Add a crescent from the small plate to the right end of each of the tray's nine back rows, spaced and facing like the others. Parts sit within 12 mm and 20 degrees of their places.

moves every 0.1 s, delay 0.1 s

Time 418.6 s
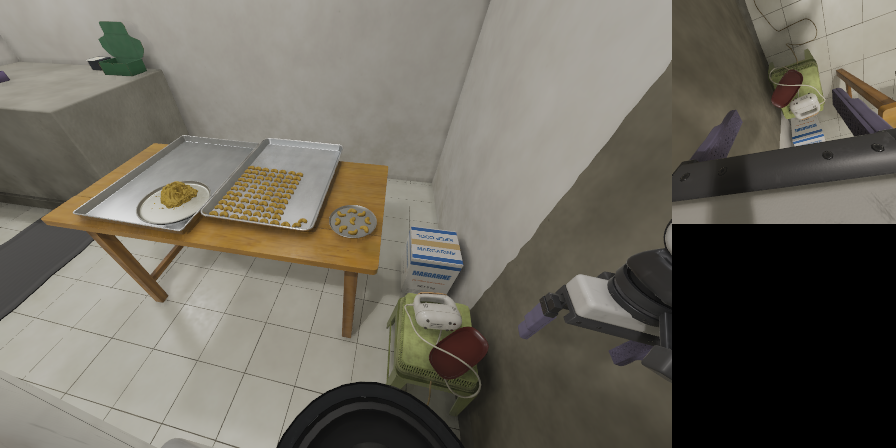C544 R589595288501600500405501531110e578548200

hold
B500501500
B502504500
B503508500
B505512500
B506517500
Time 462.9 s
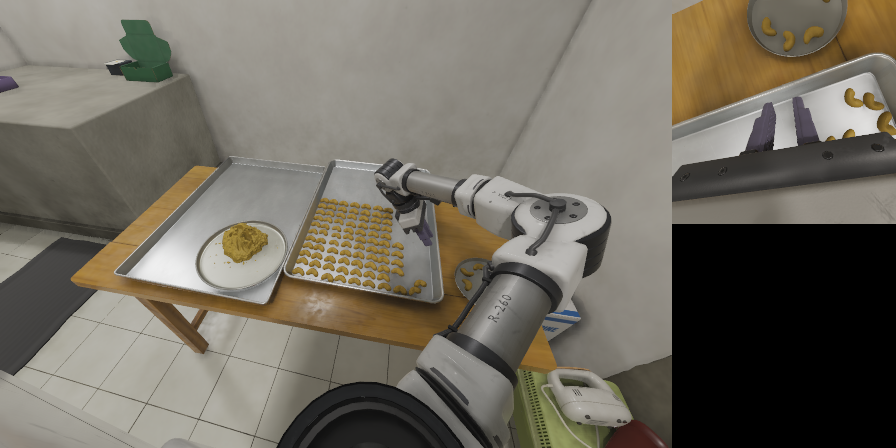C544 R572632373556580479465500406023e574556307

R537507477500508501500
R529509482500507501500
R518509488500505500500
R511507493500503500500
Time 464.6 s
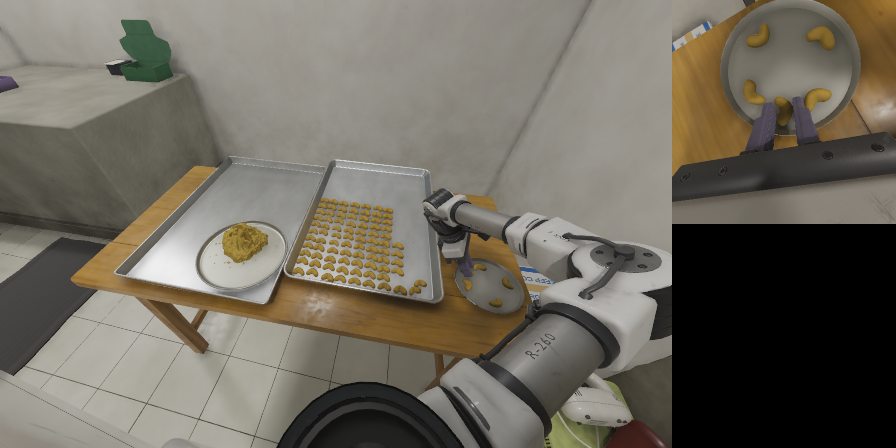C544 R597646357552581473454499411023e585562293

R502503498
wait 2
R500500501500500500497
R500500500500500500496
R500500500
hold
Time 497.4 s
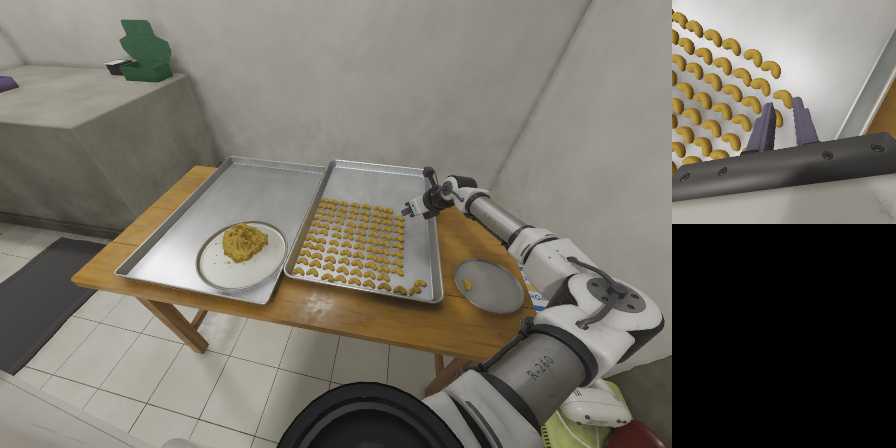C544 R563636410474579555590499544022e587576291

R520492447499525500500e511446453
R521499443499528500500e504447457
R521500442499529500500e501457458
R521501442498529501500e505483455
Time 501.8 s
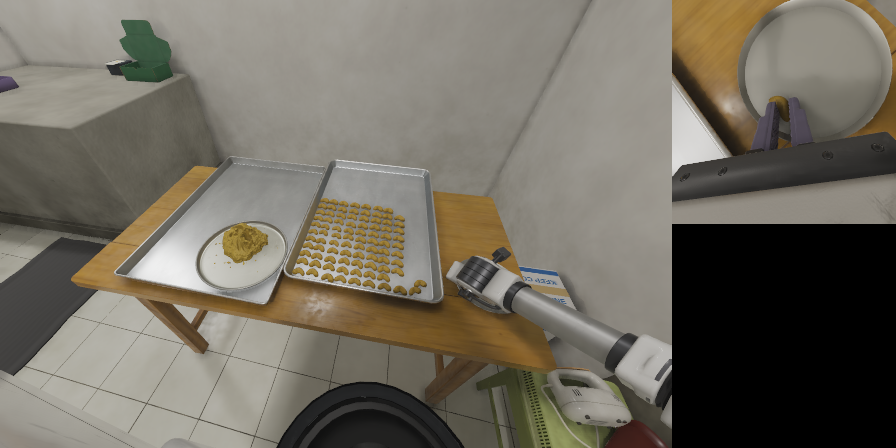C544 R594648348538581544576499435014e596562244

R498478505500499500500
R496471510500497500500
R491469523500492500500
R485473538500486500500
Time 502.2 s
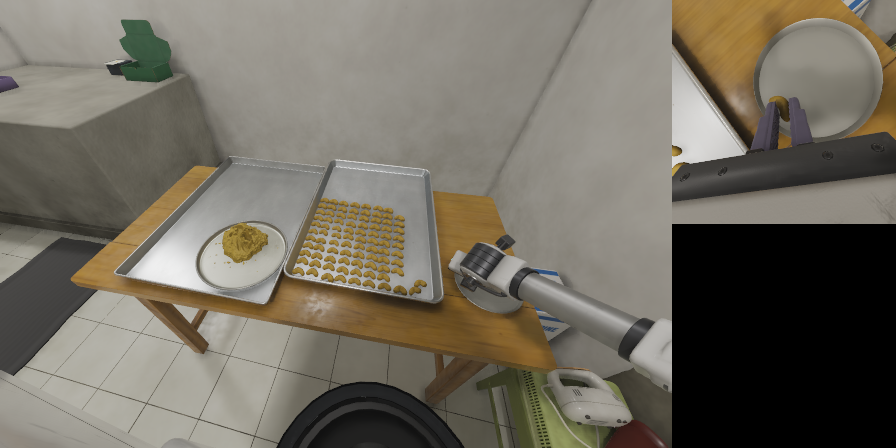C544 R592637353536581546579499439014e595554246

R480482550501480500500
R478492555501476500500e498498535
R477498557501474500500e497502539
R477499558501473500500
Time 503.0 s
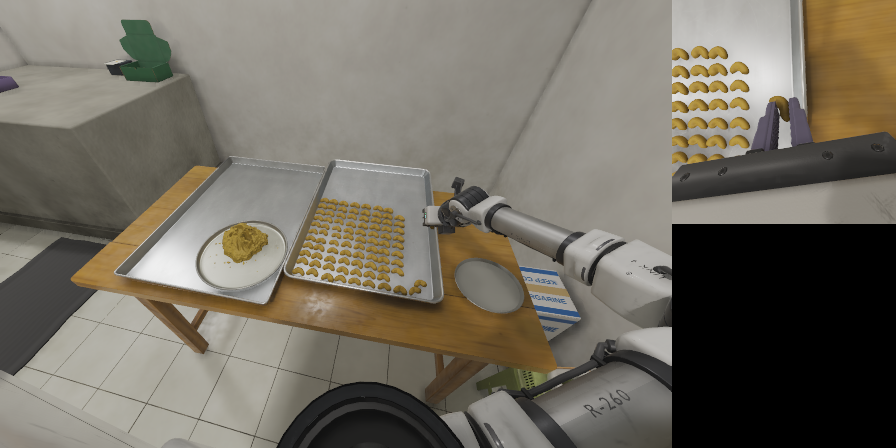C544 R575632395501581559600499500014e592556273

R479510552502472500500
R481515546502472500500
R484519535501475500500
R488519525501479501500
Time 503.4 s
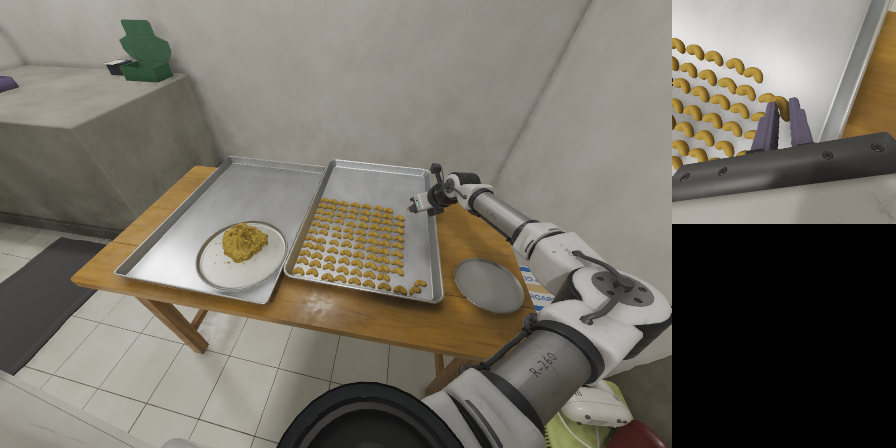C544 R567636415477580556592500538014e587573291

R492514516501485500500
R496509510501490500500
R498504504
R500502501
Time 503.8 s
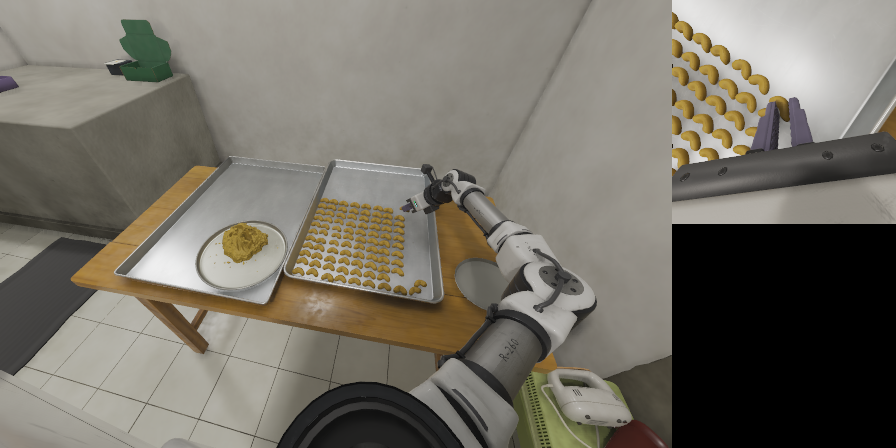C544 R564642421466579551583500555014e580584301

R500500500500500500500
R500500500
hold
R499501501
R497504504
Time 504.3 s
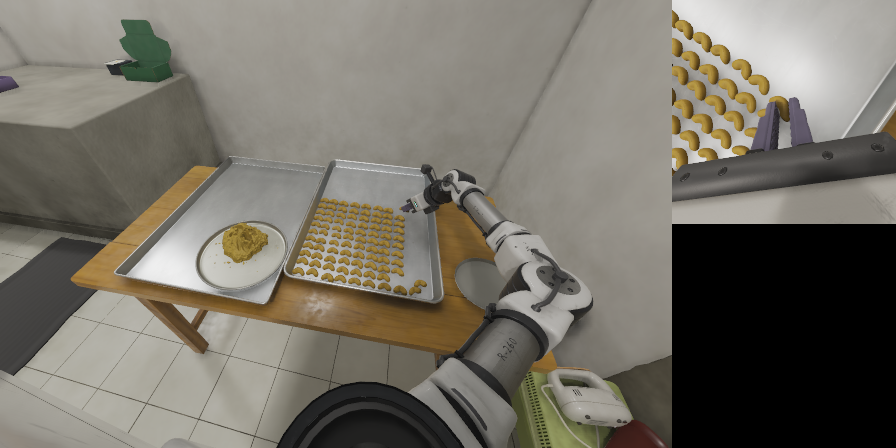C544 R564642421466579551583500556014e580584302

R495507508
R495512508
R497514506
R499513503
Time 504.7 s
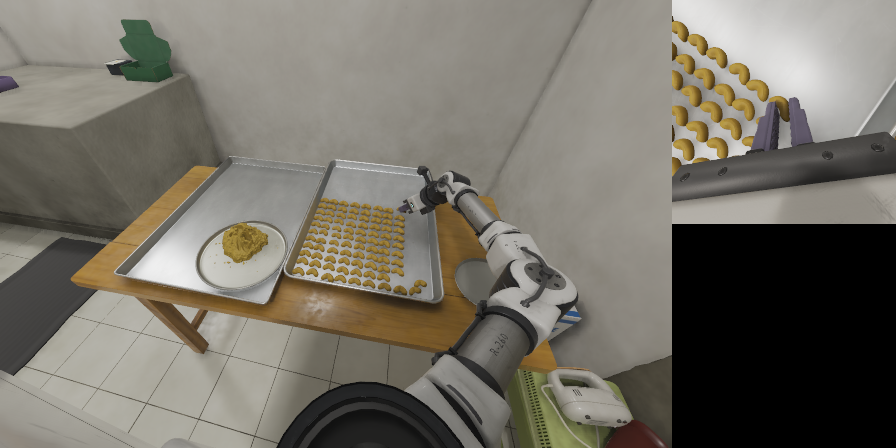C544 R562646424466579551583500556014e577587305

R499508501500499500504
R500504500
hold
hold
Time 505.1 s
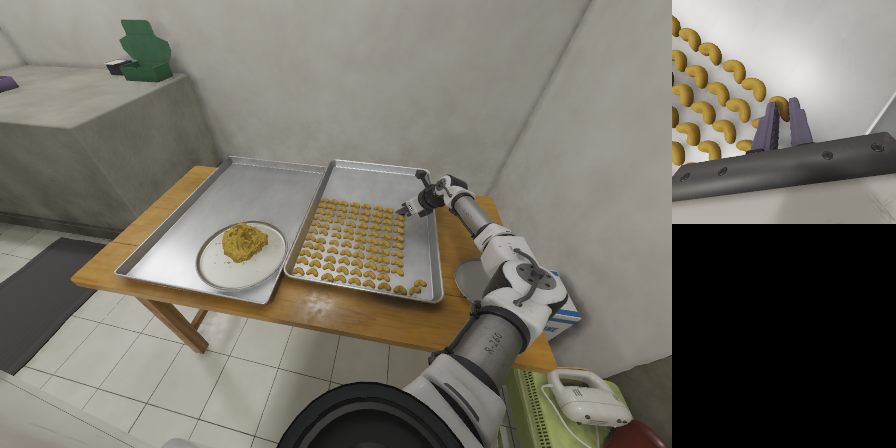C544 R562648424466579550583500556014e576588306

hold
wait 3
R500495500
R500489500500500500540
R500478499500501500540
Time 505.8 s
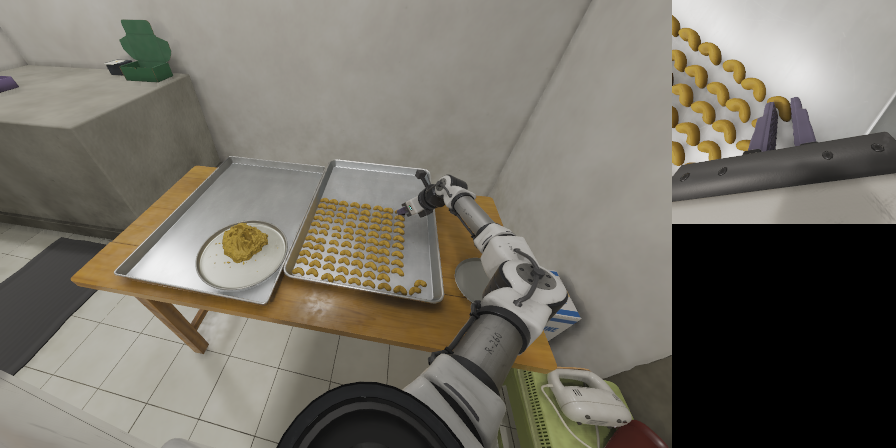C544 R562647424466579550583500556018e577587305

R498468497500502500540
R491459490500505499540
R481456482499508499540
R472462472499512499540
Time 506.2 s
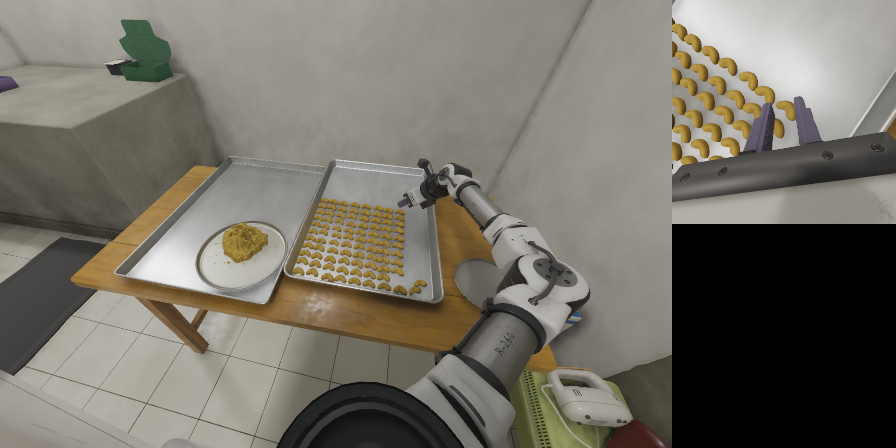C544 R560636423468579552585499553032e580580302

R465472465499514500540
R461480461498516500540
R460482460498516500540
R462484462498516500500e496456486
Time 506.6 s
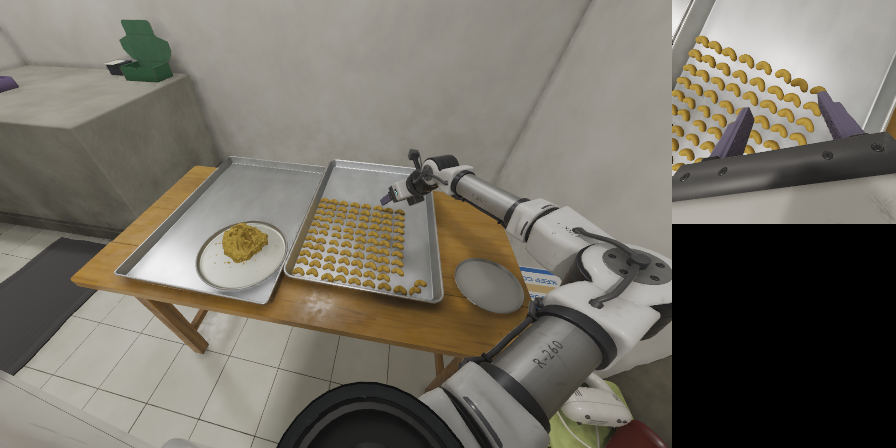C544 R547623410479580556593499536085e585560292

R466485465498516500500e497475490
R472488472498515500500e500493495
R478490478499513500500e500499499
R485493486499510500500e500502502
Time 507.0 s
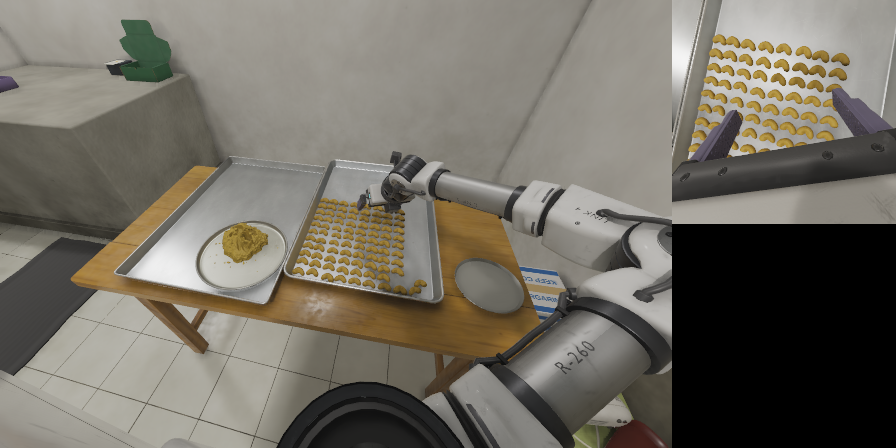C544 R533616396492581558599499515110e584547287

R491495491499506500500e500504502
R496499496
hold
hold
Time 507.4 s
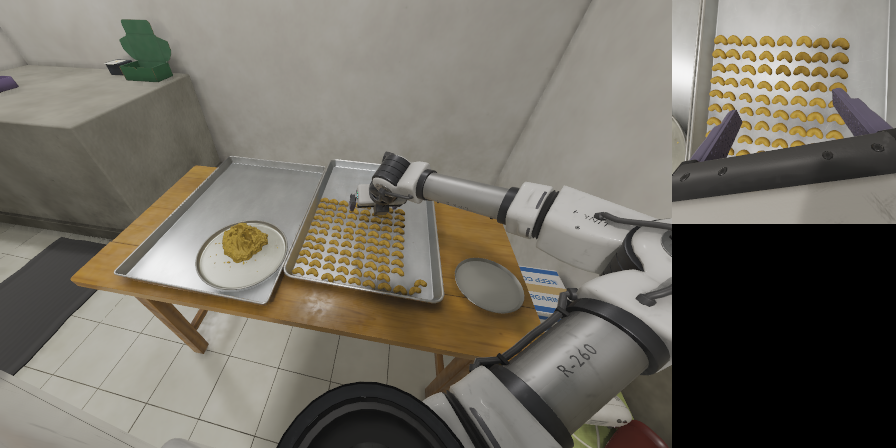C544 R528614391498582558600499505110e584548287

hold
R500500500
hold
hold
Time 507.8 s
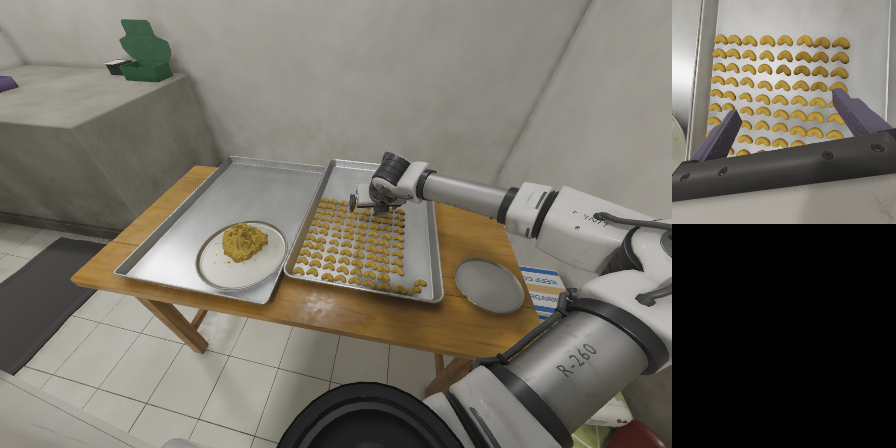C544 R528614391497582557600499505110e584549288

hold
hold
hold
hold
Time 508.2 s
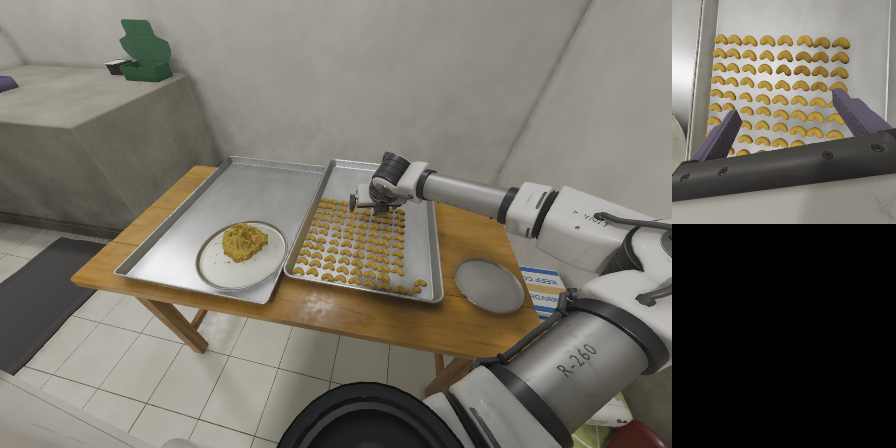C544 R528614391497582557600499506110e584548288

done
